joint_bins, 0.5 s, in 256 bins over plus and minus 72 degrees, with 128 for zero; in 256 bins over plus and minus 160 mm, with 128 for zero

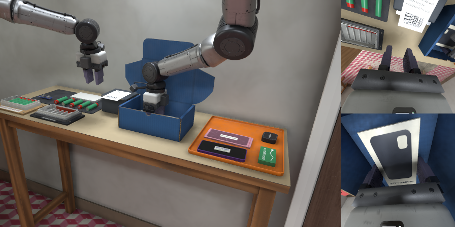R joints 37 4 -92 65 42 -66 -18, 374 39 856, 0 0 -100, 100 0 0, 80. L joints 18 54 -64 117 33 -73 67, 323 262 980, 12 1 -99, 9 -100 0, 30. Torso joints 623. Base. Camera -431 -326 1228, 87 33 -37, 37 -93 5

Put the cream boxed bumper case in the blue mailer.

126 125 128 120 128 133 125 255 128 128 128 128 128 128 128 81 128 128 128 128
